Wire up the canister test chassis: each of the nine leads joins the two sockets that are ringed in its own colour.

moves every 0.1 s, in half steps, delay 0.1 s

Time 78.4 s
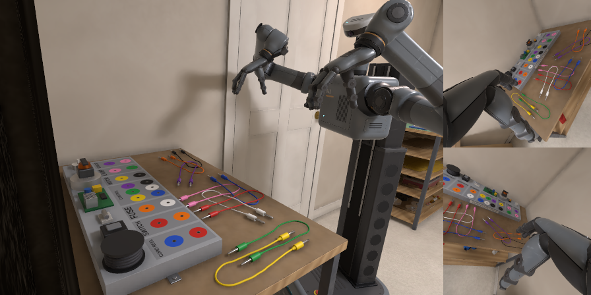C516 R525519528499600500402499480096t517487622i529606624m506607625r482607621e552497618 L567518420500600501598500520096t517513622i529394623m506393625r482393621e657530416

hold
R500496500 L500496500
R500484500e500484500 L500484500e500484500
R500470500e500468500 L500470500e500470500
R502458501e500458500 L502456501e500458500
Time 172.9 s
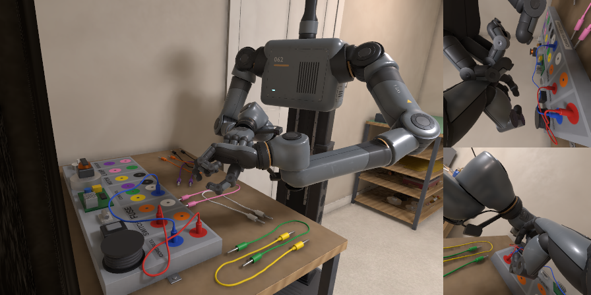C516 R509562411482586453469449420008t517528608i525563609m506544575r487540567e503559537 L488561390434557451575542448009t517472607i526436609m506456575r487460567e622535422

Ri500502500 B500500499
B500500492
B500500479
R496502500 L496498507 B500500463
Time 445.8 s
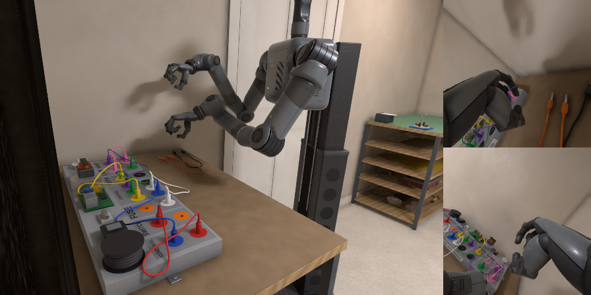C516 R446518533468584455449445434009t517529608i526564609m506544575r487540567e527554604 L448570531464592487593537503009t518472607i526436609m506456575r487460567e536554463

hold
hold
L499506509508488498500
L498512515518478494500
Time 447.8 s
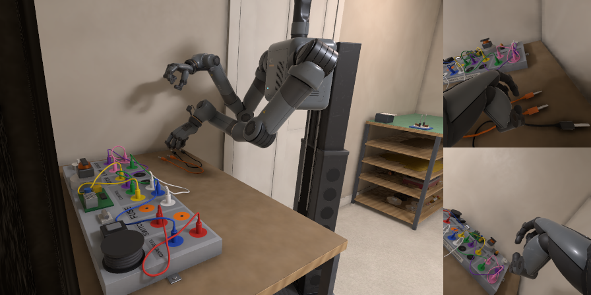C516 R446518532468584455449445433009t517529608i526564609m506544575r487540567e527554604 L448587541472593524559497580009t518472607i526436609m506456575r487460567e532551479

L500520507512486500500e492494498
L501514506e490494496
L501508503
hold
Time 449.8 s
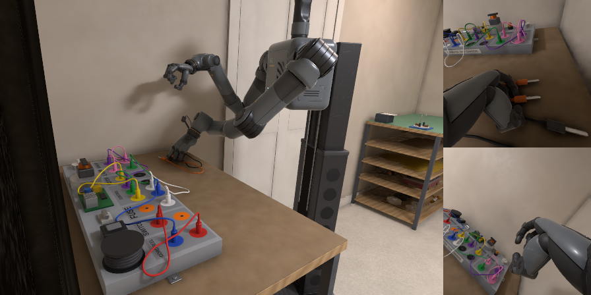C516 R446518532468584455449445433009t517529608i526564609m506544575r487540567e527554604 L445602546466591526540489591009t518472607i526436608m506456575r487460567e523544484

Li500505500
Li500505500
Li499504500
Lt500503500i500501500
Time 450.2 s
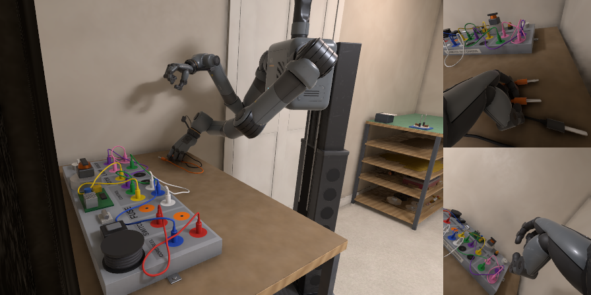C516 R446518532468584455449445433009t517529608i526564609m506544575r487540567e527554604 L446602546466591526540489591003t518468607i525441609m506456575r487460567e523544484

Lt500495498i499507497m500500498r500500498
Lt501488494i499513493m500500497r500500497
Lt502482492i499516490r500500497
Li499515491m500500497r500500497
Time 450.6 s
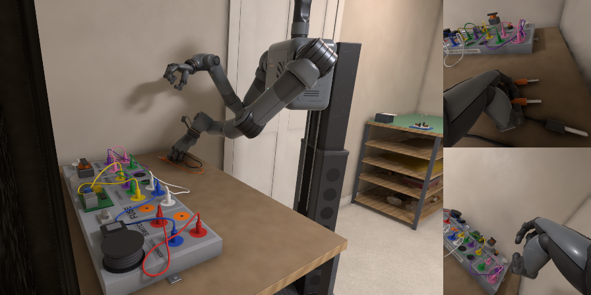C516 R446518532468584455449445433009t517529608i526564609m506544575r487540567e527554604 L445602546466591526540489591001t517468606i525444608m506456573r487460565e523544484

Lt503483492m500500497r500500497
Lt503483492m500500497r500500497
Li499515491m500500497r500500497
L499494497m500500497r500500497
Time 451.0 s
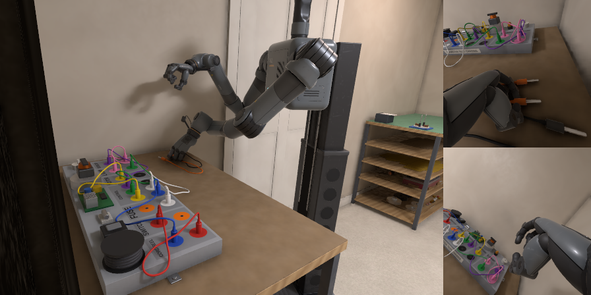C516 R446518532468584455449445433009t517529608i526564609m506544575r487540567e527554604 L445602546466591526541489591000t517467607i525444608m506456569r487460561e523544484

L499482497e488492488
L500470500t504484493i499514492m500500497r500499497e480484483
L500462500t503488495i499511494m500500497e477482481
L500466500t503492497i500507496r500499498e479484485
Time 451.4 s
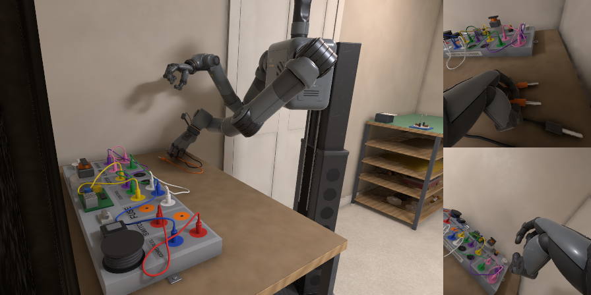C516 R446518532468584455449445433009t517529608i526564609m506544575r487540567e527554604 L445598546467591526541489591000t515466607i525445608m506456566r487459558e521542482

L500474500m500499498r500499499e484486488
L500486500r500499499e491492495
Le497496498
hold
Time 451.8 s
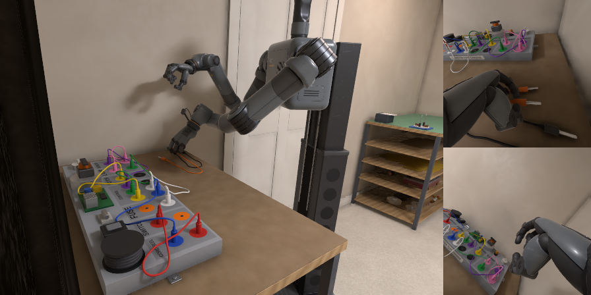C516 R446518532468584455449445433009t517529608i526564609m506544575r487540567e527554604 L445593546467591526540489591001t516467607i525444608m506455564r486458556e517539480

hold
L515490472488508504500
L533480443475518506500
L543474423470522507500t502490496i499509496
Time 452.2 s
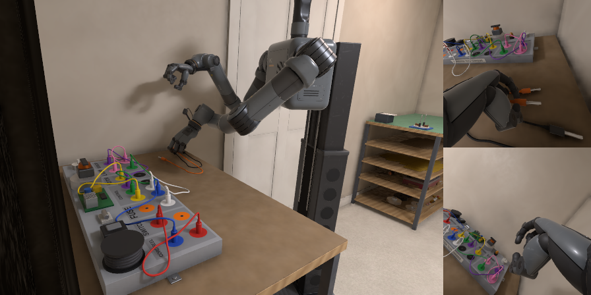C516 R446518532468584455449445433009t517529608i526564609m506544575r487540567e527554604 L448592542466591522544495590001t516467607i525444608m506455563r486458556e517540477

L545472415470522510500t503488495i499510494e503498408
L547470412470522510500t503487494i499512493e503488403
L548470414469522509500t504485493i499513492e507482408
L547472416469522512500t504483492i499515491e510478412
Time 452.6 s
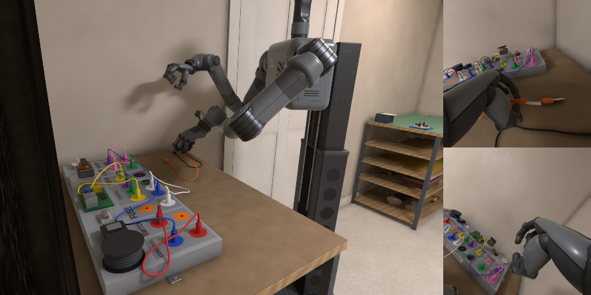C516 R446518532468584455449445433009t517529608i526564609m506544575r487540567e527554604 L456586526462592510556515581000t516467607i525444609m506455563r486458556e518540458

L548472414469522512500t505482490i499516489e512470411
L548472414471522513500e516464413
L548474414471522513500e519458415
L547476412470522514500e524452416
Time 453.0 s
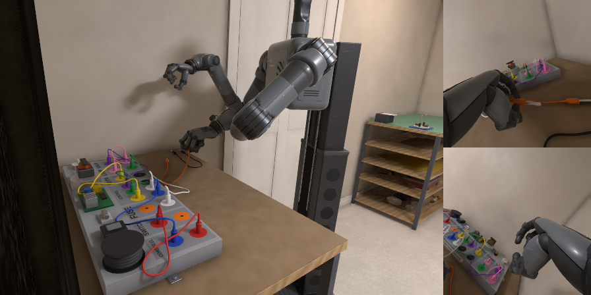C516 R446518532468584455449445433009t517529608i526564609m506544575r487540567e527554604 L466580505453588496567539563000t515466607i525445609m506455563r486458556e521533439

L546478411472520515500e528446421
L545482412473520517500e533444424
L546486411473522517500e540440428
L546488411473522517500e557446430
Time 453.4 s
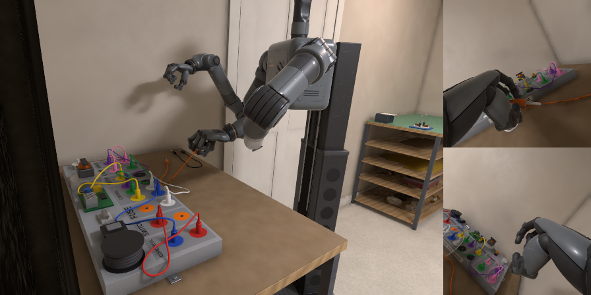C516 R446518532468584455449445433009t517529608i526564609m506544575r487540567e527554604 L476575486442580487570558542000t515466607i525445609m506455563r486458556e526522421

L544490410474522519500e574452433
L544494410474522519500e587456439
L545496408474522519500
L544496410476522520500e580444458
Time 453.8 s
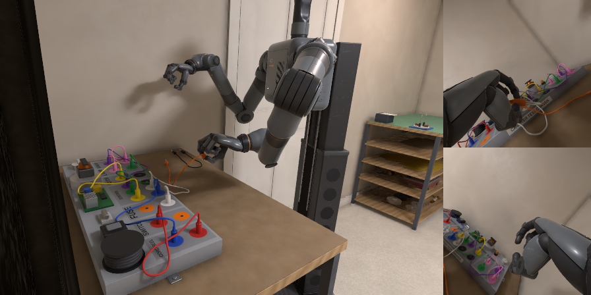C516 R446518532468584455449445433009t517529608i526564609m506544575r487540567e527554604 L484573466429568483566573519000t515466607i525445609m506455563r486458556e541511406

L544494410477522521500e577448470
L544496410477522521500e563446478
L542494409478522524500e549452485
L538494408478522524500e547466492
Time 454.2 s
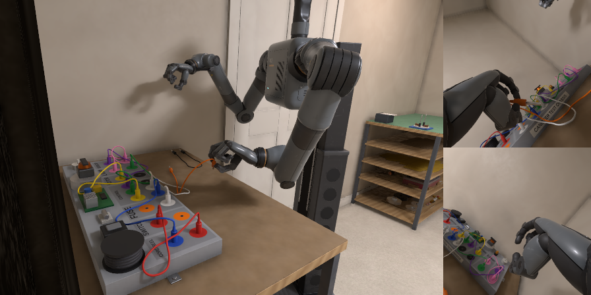C516 R446518532468584455449445433009t517529608i526564609m506544575r487540567e527554604 L493571446417553486554584495000t515466607i525445609m506455563r486458556e557499399

L532494407479522522500
L510492407481522523500t505484492i499515490r500499500
L486488412480520521500t504487494i499513492
L460486431476508509500t505485493i499514491
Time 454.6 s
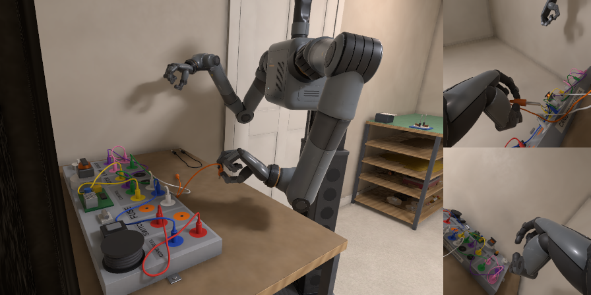C516 R446518532468584455449445433009t517529608i526564609m506544575r487540567e526554604 L497569427407536494536590475000t515466607i525445609m506455563r486457556e565492397

L441486452469496497500t504489495i499511494m500500499
L430486469464492490500i499511493
L428484477463490487500t504487494i499513492
L424484479463490487500t504485492i499514490
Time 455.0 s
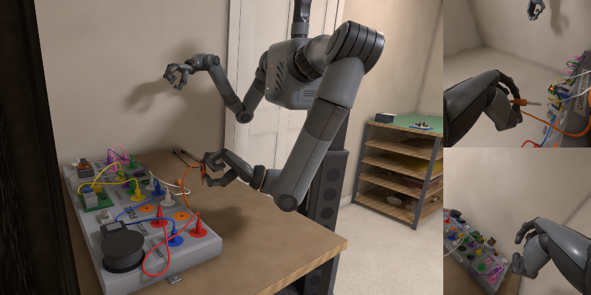C516 R446518532468584455449445433009t517529608i526564609m506544575r487540567e527554604 L484566416408535485538581455000t515466607i525445609m506455563r486457556e565488397

L425488480466490486500t505483491i499516489m500500501
L423488483466492486500t505482491
L423488488466492486500e475488503
L422490489466492486500e470490503
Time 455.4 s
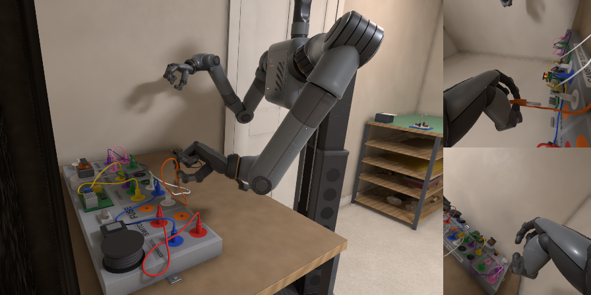C516 R446518532468584456449445433009t517529608i526564609m506544575r487540567e527554604 L470564412412538471547565441000t515466607i525445609m506455563r486457556e563484397

L423494492468492487500
L424508498479494492500
L432522503
L456538503
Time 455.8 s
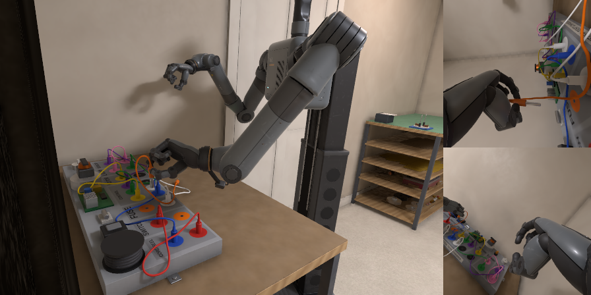C516 R446518532468584455449445433009t517529608i526564609m506544575r487540567e527553604 L451564411417536458555546431000t515466607i525445609m506455564r486457556e556484398

L481546500
L497534501t506484492i499515490
L502516501t505489495i499511493m500500499
Lt504493497i499508496
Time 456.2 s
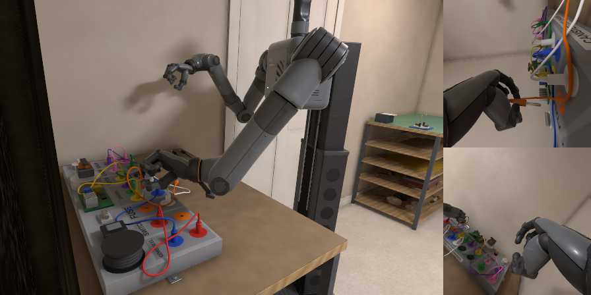C516 R446518532468584456449445433009t517529608i526564609m506544575r487540567e527553604 L447571411417537458555547431000t515466607i525445609m506455564r486457556e549491400

hold
hold
Lt503491496i499508495
L502502501
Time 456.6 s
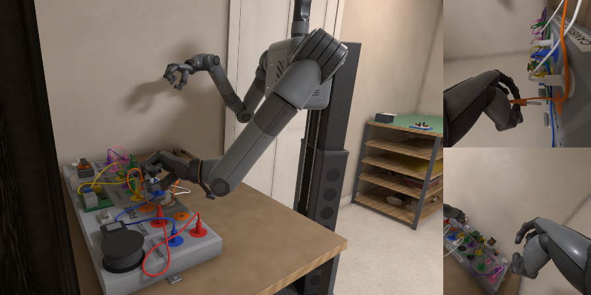C516 R446518532468584455449445433009t517529608i526564609m506544575r487540567e527553604 L447572411417537458555547431001t516467608i525444609m506455563r486457556e548492400

L503514499
L503526499
L502530504
L502528513
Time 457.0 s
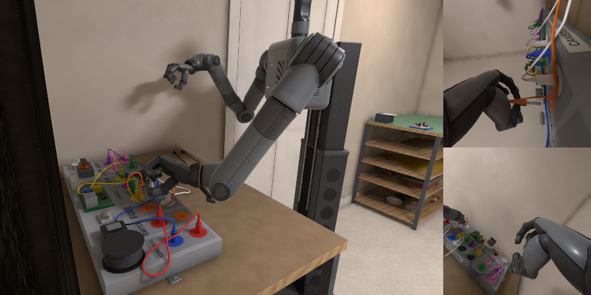C516 R446518532468584455449445433009t517529608i526564609m506544575r487540567e527553604 L448575411417537458555547431001t516467608i525445609m506455563r486457556e548494400

L501518522
L501508529
L501500522
L500496507
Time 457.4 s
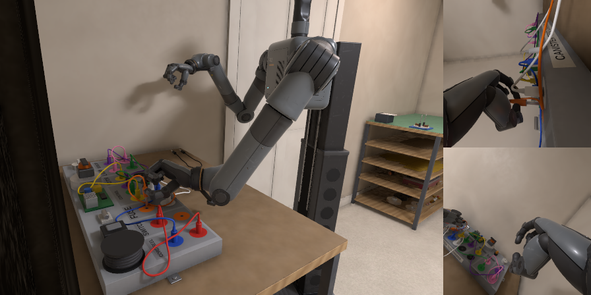C516 R446518532468584455449445433009t517529608i526564609m506544575r487540567e527553604 L448579416417537458555547431001t516467608i525445609m506455563r486457556e546497401

L500492488e498490499
L500492477e498488499
L502496482
L502498492
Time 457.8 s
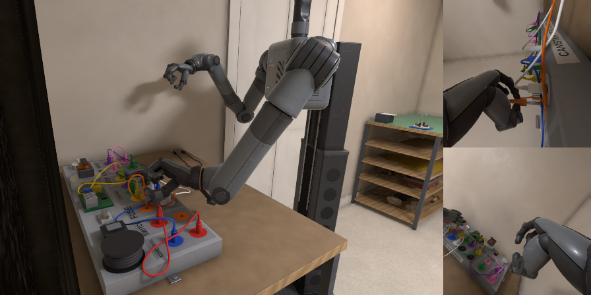C516 R446518532468584455449445433009t517529608i526564609m506544575r487540567e527553604 L448577413417537458555547431001t516467608i525445609m506455563r486457556e546496401

hold
hold
hold
L501506506500504500500
L503510514500508500500
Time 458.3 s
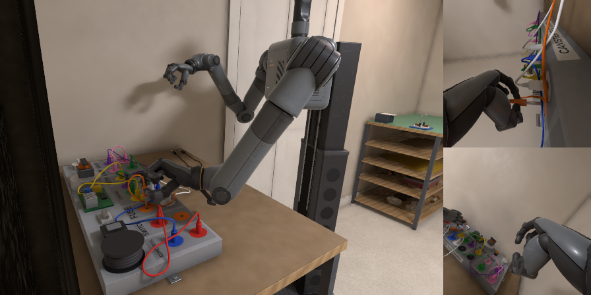C516 R446518532468584455449445433009t517529608i526564609m506544575r487540567e527553604 L448577413417537458555547431001t516467608i525445609m506455563r486457556e546496401

L504508521500510500500
L501500524500512500500
L501496510500512500500
L501494491500512500500
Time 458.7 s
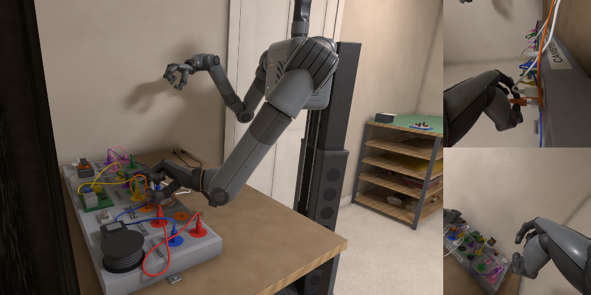C516 R446518532468584455449445433009t517529608i526564609m506544575r487540567e527553604 L448579417414536464550547427001t516467608i525445609m506455563r486457556e545496401

L500494477500510500500
L500496474500510500500
L500498481
hold
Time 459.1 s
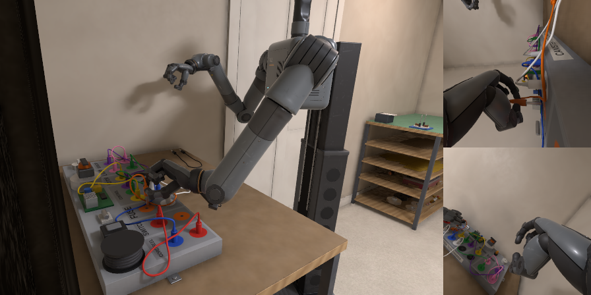C516 R446518532468584455449445433009t517529608i526564609m506544575r487540567e527553604 L448577413412536471544547424001t516467608i525445609m506455563r486457556e545495401

hold
hold
hold
L501502498
L501504498
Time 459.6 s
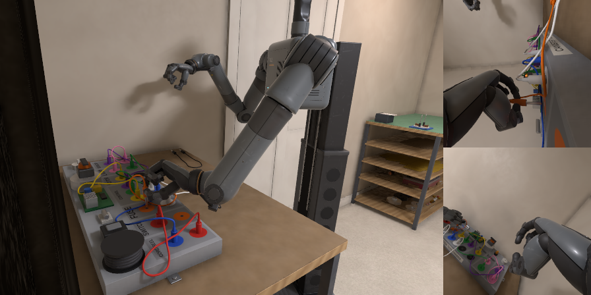C516 R446518532468584455449445433009t517529608i526564609m506544575r487540567e527553604 L448577413411536472544547423001t516467608i525445609m506455563r486457556e545494401

L501506498
L500508500
L500510500
L500512500
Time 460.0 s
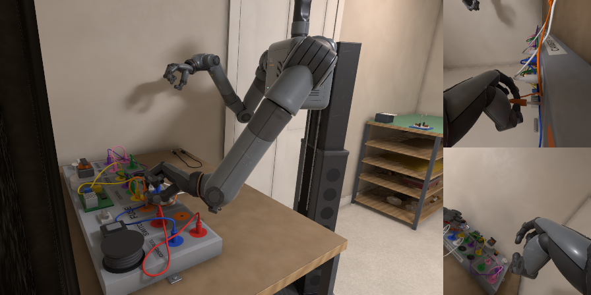C516 R446518532468584455449445433009t517529608i526564609m506544575r487540567e527553604 L448579412411537472544547423001t516467608i525445609m506455563r486457556e544495402

L500510500
L500506500
hold
hold
